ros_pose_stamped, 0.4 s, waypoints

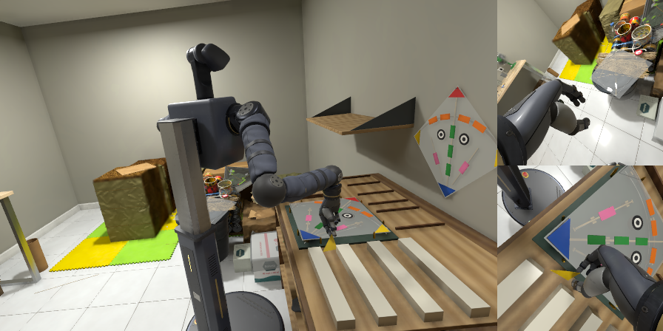R 149 -483 900, -36 -43 -83, 53 64 -56, 6, tips 15 31 124, 16 62 125, 6 43 74, -10 40 66, -21 39 60. L 400 439 1064, 0 0 -100, 0 -100 0, 33, tips 15 -23 125, 24 -71 126, 6 -71 125, -10 -40 66, -21 -39 59. Base. Camera -640 -823 1427, 71 65 -27, 65 -76 -11
right_pose: {position: {x: 0.1489, y: -0.4834, z: 0.9003}, orientation: {x: -0.326, y: -0.899, z: 0.275, w: 0.100}}
right_gripper: {position: 0.0065}
right_thumb: {thumb_x: 0.0151, thumb_y: 0.0313, thumb_z: 0.1242}
right_index: {index_x: 0.0155, index_y: 0.0621, index_z: 0.1250}
right_middle: {middle_x: 0.0065, middle_y: 0.0434, middle_z: 0.0742}
right_ring: {ring_x: -0.0100, ring_y: 0.0401, ring_z: 0.0659}
right_little: {little_x: -0.0213, little_y: 0.0389, little_z: 0.0597}
left_pose: {position: {x: 0.4000, y: 0.4392, z: 1.0639}, orientation: {x: -1.000, y: -0.001, z: -0.001, w: 0.001}}
left_gripper: {position: 0.0326}
left_thumb: {thumb_x: 0.0145, thumb_y: -0.0230, thumb_z: 0.1246}
left_index: {index_x: 0.0238, index_y: -0.0705, index_z: 0.1257}
left_middle: {middle_x: 0.0065, middle_y: -0.0706, middle_z: 0.1253}
left_ring: {ring_x: -0.0097, ring_y: -0.0401, ring_z: 0.0664}
left_little: {little_x: -0.0210, little_y: -0.0394, little_z: 0.0592}
base: {forward: 0.0000, left: 0.0000, turn_left: 0.000}

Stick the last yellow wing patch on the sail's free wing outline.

right_pose: {position: {x: 0.1363, y: -0.4965, z: 0.8985}, orientation: {x: -0.365, y: -0.888, z: 0.139, w: 0.245}}
right_gripper: {position: 0.0067}
right_thumb: {thumb_x: 0.0146, thumb_y: 0.0310, thumb_z: 0.1237}
right_index: {index_x: 0.0146, index_y: 0.0618, index_z: 0.1250}
right_middle: {middle_x: 0.0062, middle_y: 0.0435, middle_z: 0.0748}
right_ring: {ring_x: -0.0100, ring_y: 0.0402, ring_z: 0.0658}
right_little: {little_x: -0.0210, little_y: 0.0389, little_z: 0.0603}
left_pose: {position: {x: 0.3999, y: 0.4391, z: 1.0640}, orientation: {x: -1.000, y: -0.001, z: -0.001, w: 0.001}}
left_thumb: {thumb_x: 0.0147, thumb_y: -0.0231, thumb_z: 0.1246}
left_index: {index_x: 0.0239, index_y: -0.0705, index_z: 0.1257}
left_middle: {middle_x: 0.0065, middle_y: -0.0702, middle_z: 0.1254}
left_ring: {ring_x: -0.0098, ring_y: -0.0400, ring_z: 0.0661}
left_little: {little_x: -0.0208, little_y: -0.0393, little_z: 0.0592}
